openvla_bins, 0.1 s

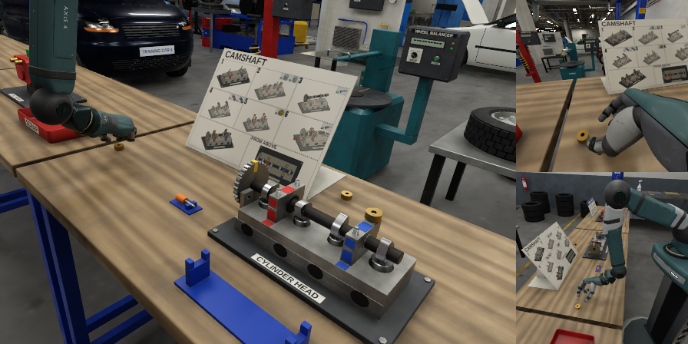R -364 -87 959, -28 33 90, 94 -10 33, 21, tips 15 21 124, 15 72 125, 7 43 74. Base. Camera 1279, 7 -89 -45

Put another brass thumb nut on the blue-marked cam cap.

128 129 129 128 128 128 56 128 128 128 128 128 128 128 128 128 128 128 128
